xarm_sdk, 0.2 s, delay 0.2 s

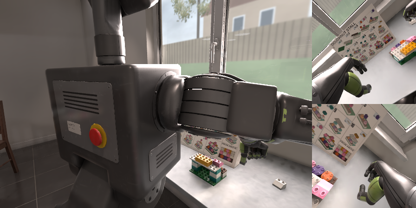R 427 -267 857, -1 1 -100, 96 -29 -2, 14, tips 18 26 107, 18 68 108, 6 43 74, -10 41 66, -21 39 60. L 405 104 947, 0 0 -100, -94 34 0, 40, tips 15 -19 125, 24 -74 126, 6 -74 125, -10 -40 66, -21 -39 59. Base. Camera -236 -300 1234, 80 56 -22, 56 -82 -3
right.set_servo_cartesian([427.3, -266.5, 856.8, -179.1, -0.5, 73.4])
right.set_gripper_position(126)
right.move_thumb(17.5, 26.3, 106.7)
right.move_index(17.6, 67.6, 107.6)
right.move_middle(6.3, 43.4, 74.1)
right.move_ring(-9.8, 40.6, 65.8)
right.move_little(-21.3, 38.9, 59.6)
left.set_servo_cartesian([404.6, 104.2, 946.7, 179.7, 0.0, -110.1])
left.set_gripper_position(356)
left.move_thumb(14.9, -18.9, 124.5)
left.move_index(23.7, -73.8, 125.6)
left.move_middle(5.9, -74.3, 125.2)
left.move_ring(-9.7, -39.8, 65.7)
left.move_little(-21.0, -39.1, 59.1)
base.move(0.0, 0.0, 0.0)

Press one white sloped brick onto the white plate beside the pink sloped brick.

right.set_servo_cartesian([434.0, -286.9, 850.9, -179.1, -0.3, 55.6])
right.set_gripper_position(127)
right.move_thumb(17.5, 26.1, 107.1)
right.move_index(17.6, 67.7, 107.6)
right.move_little(-21.0, 38.9, 59.7)
left.set_servo_cartesian([404.7, 104.3, 946.6, 179.8, 0.0, -110.1])
left.set_gripper_position(355)
left.move_thumb(14.9, -18.8, 124.7)
left.move_index(23.7, -74.0, 125.8)
left.move_middle(5.9, -73.8, 124.8)
left.move_little(-21.2, -39.1, 59.0)
base.move(0.1, 0.0, 0.0)
